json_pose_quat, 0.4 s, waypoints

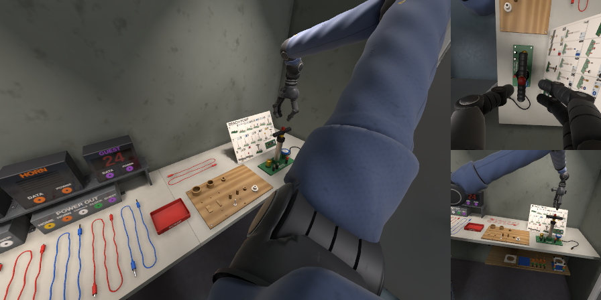R 296 -1032 342, 0 -1 -100, 93 -37 1, 45, tips 0 -35 177, 15 33 178, -15 33 178. Base. Head -57 33. Camera 100 -84 701, 45 -70 -55, -84 -54 0
{"arm": {"position": [0.296, -1.032, 0.342], "rotation": [0.005, 0.826, 0.563, -0.001], "gripper": 0.045, "thumb": [0.000, -0.035, 0.177], "index": [0.015, 0.033, 0.178], "middle": [-0.015, 0.033, 0.178]}, "base": [0.000, 0.000, 0.000], "head": [-1.001, 0.579]}

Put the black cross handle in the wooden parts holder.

{"arm": {"position": [0.285, -1.032, 0.265], "rotation": [0.004, 0.826, 0.564, 0.000], "gripper": 0.046}, "base": [0.000, 0.000, 0.001]}
